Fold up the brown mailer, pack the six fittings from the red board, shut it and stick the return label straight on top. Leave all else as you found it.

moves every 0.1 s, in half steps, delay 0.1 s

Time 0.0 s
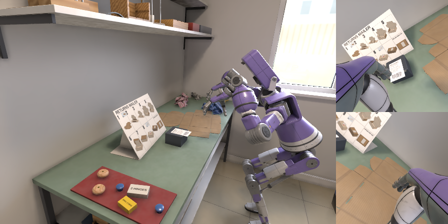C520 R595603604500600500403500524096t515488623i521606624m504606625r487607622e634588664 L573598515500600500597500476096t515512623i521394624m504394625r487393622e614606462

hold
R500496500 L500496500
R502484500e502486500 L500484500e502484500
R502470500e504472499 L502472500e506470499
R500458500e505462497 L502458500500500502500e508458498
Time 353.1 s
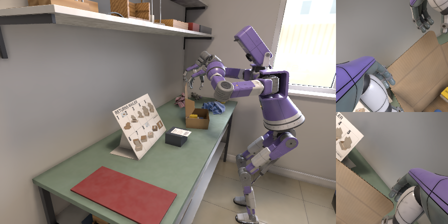C520 R548573639495600500400495506046t515517625i521578625m504578625r488575622e623561685 L552575591497600501594503467047t515485625i521423625m504421625r488422621e579562515

R539550573499486506500t500482500i500517500m500518500r500517499 L458470592500480498500t500494499i500503500m500502500e491456605
R530570568499484508500t500482499i500513500m500518500r500518500 L455486580500482498500t501485497i500509499m500506499r500507500
R524578564499484508500i500508499 L447512559500486500500t500496500i500504500m500504500r500505500
R506580546501488506500i500505499r500507500 L455538532t500499501i500504500m500508500r500509500
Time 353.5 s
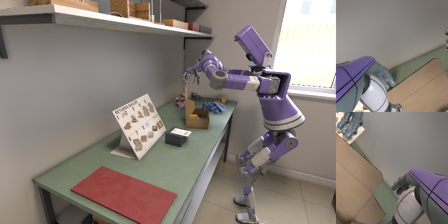C520 R556584657488599499401488494096t515491624i521602625m504603626r488603622e645569699 L542570611500600500598500482029t516473623i521431625m504426624r488426621e577552539

R478582522 L473554512t499502502i500502501m500503501r500504500
R466584503500498500500 L488548503t500499501m500504501r500505500
R475586494 L494528499502500500500t500498500i500501500m499500500
R490566495 Lt501483495i500509497m500506498
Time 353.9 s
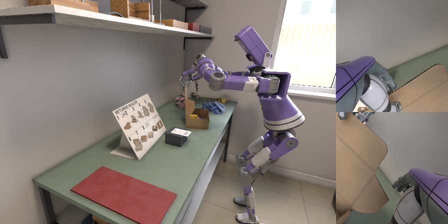C520 R552600661487599498401487489096t515488623i521606624m504606626r488607622e647574698 L537579614500600500599500484027t515474625i521433625m504431625r488432621e577556541

R498530498 Lt500498500i500501500m500503500
Lt501493498i500504499m500502499
Lt501488496i500507498m500504499
Lt500500501i500502501m500504500r500504500
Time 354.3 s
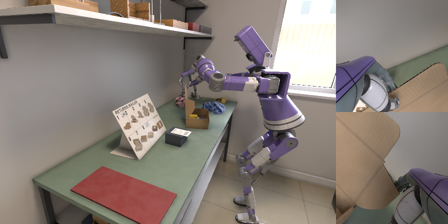C520 R551608661487599498401487489096t515488623i521606624m504606626r488607622e647578697 L537579614500600500599500484014t516466623i521438624m504435624r488434621e577557540

Lm500503501
Lt499511503i500499502m500502501r500504500
Li500504500m500504500r500504500
Li500505500m500504500r500504500
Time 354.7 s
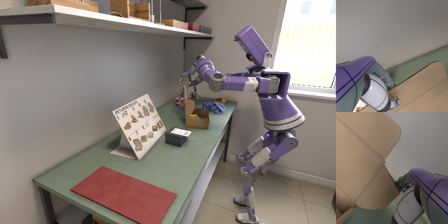C520 R551608661487599499401487489096t515488623i521606624m504606626r488607622e647578698 L537579614500600500599500484013t515468624i521440626m504439625r488438621e577557540

Li500505500m500504500r500504500
Li500505500m500504500r500505500
Li500506500m500504500r500505500
Lm500504500r500505500
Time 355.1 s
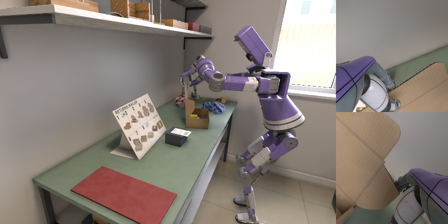C520 R551608661487599499401487489096t515488623i521606624m504606626r488607622e647578698 L537579614500600500599500484010t515470624i521446626m504444625r488444622e577557540

Lm500504500r500505500
Lt501492498i499506497m500501499
Lt502476492i499514494m500505497
Lt504464484i498520490m500509495
